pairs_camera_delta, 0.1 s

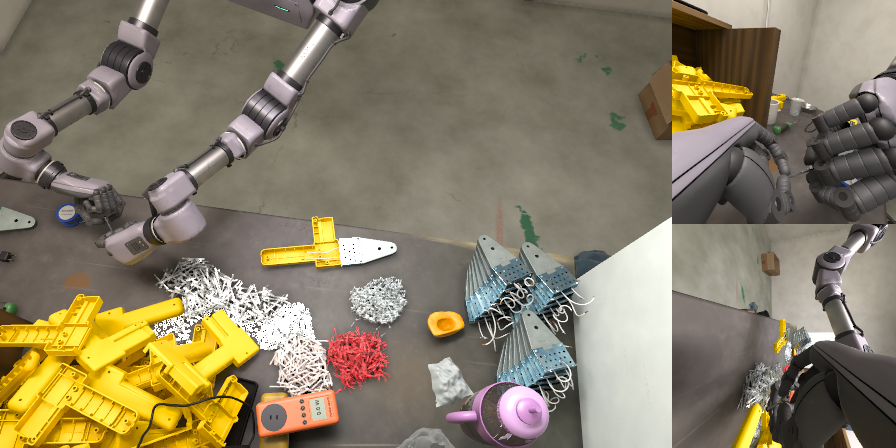R -516 -1 1085, 26 92 30, 95 -30 9, 0, tips 15 35 108, 22 56 110, 5 44 66, -12 41 59, -27 39 55. L -512 24 1099, -61 -12 78, 66 -62 43, 0, tips 16 -39 108, 21 -51 109, 5 -45 64, -12 -43 57, -28 -40 52. Base. Camera 1132, 3 -42 -91

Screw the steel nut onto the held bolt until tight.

R: grip=+5 thumb thumb_x=+0 thumb_y=-3 thumb_z=+0 index index_x=+0 index_y=+3 index_z=+0 middle middle_x=+0 middle_y=+0 middle_z=+2 ring ring_x=+0 ring_y=+0 ring_z=+1 little little_x=+0 little_y=+0 little_z=+1 | L: position x=+0 y=+0 z=+0 thumb thumb_x=+1 thumb_y=-3 thumb_z=-1 index index_x=+0 index_y=+4 index_z=-2 middle middle_x=+0 middle_y=+0 middle_z=+0 ring ring_x=+0 ring_y=+0 ring_z=+0 little little_x=+0 little_y=+0 little_z=+0 | base forward=+0 left=+0 turn_left=+0.0
